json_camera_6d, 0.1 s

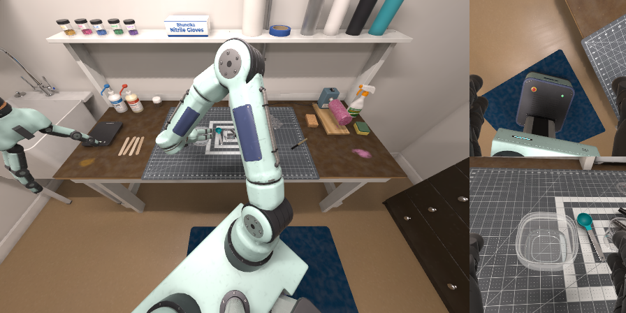R -218 -130 847, 6 -26 96, 100 7 -5, 152, tips 0 -92 177, 15 90 178, -15 90 178. L -519 15 479, 0 61 79, 45 -70 55, 152, tips 0 92 177, 15 -91 178, -15 -91 178. Camera 1507, 0 -61 -79
{"right": {"position": [-0.218, -0.130, 0.847], "rotation": [0.050, -0.963, -0.264, 0.997, 0.065, -0.049], "gripper": 0.152, "thumb": [0.000, -0.092, 0.177], "index": [0.015, 0.090, 0.178], "middle": [-0.015, 0.090, 0.178]}, "left": {"position": [-0.519, 0.015, 0.479], "rotation": [-0.891, -0.357, 0.280, 0.454, -0.705, 0.545], "gripper": 0.152, "thumb": [0.000, 0.092, 0.177], "index": [0.015, -0.091, 0.178], "middle": [-0.015, -0.091, 0.178]}}

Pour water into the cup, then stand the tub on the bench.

{"right": {"position": [-0.217, -0.131, 0.852], "rotation": [0.053, -0.963, -0.265, 0.997, 0.068, -0.047], "gripper": 0.152, "thumb": [0.000, -0.091, 0.177], "index": [0.015, 0.090, 0.178], "middle": [-0.015, 0.090, 0.178]}, "left": {"position": [-0.520, 0.015, 0.479], "rotation": [-0.891, -0.357, 0.280, 0.454, -0.705, 0.545], "gripper": 0.152, "thumb": [0.000, 0.092, 0.177], "index": [0.015, -0.091, 0.178], "middle": [-0.015, -0.091, 0.178]}}
